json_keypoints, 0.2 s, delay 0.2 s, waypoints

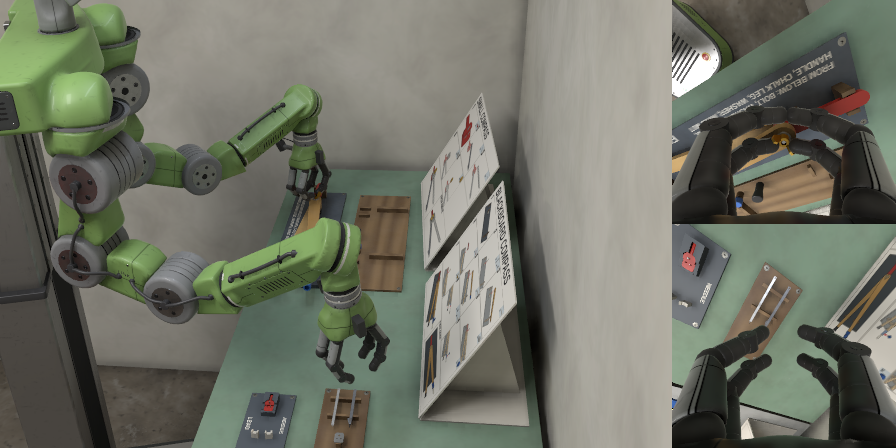R 466 -365 123, 12 7 -99, 94 31 14, 29, tips 18 -23 147, 18 22 147, -18 22 147, -18 -23 147. L 484 391 44, 1 -1 -100, 72 70 0, 0, tips 18 9 130, 18 -4 130, -18 -12 130, -18 13 131. Base. Camera 292 -1435 1035, 12 85 -51, 99 -16 -4
{"right": {"points": [451.5, -373.4, 241.9, 443.3, -372.8, 119.7, 489.3, -357.4, 126.6], "thumb": [18.4, -22.5, 146.7], "index": [18.4, 22.5, 146.6], "middle": [-18.4, 22.5, 146.6], "ring": [-18.4, -22.6, 146.6]}, "left": {"points": [483.3, 391.9, 164.5, 491.4, 398.1, 44.5, 477.1, 384.2, 44.5], "thumb": [18.1, 8.6, 130.3], "index": [18.4, -4.3, 130.2], "middle": [-18.4, -12.3, 130.4], "ring": [-18.4, 13.4, 130.5]}, "base": [0.0, 0.0, 0.000]}

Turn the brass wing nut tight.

{"right": {"points": [451.5, -374.0, 241.4, 443.5, -373.3, 119.2, 489.2, -357.7, 126.0], "thumb": [18.4, -22.2, 146.1], "index": [18.4, 23.0, 146.9], "middle": [-18.4, 23.0, 146.9], "ring": [-18.4, -23.1, 146.9]}, "left": {"points": [499.0, 396.4, 164.1, 509.5, 394.1, 44.2, 489.8, 397.3, 44.0], "thumb": [18.1, 7.3, 129.6], "index": [18.4, -1.0, 128.7], "middle": [-18.4, -9.8, 129.5], "ring": [-18.4, 10.9, 129.4]}, "base": [0.4, -0.8, 0.001]}
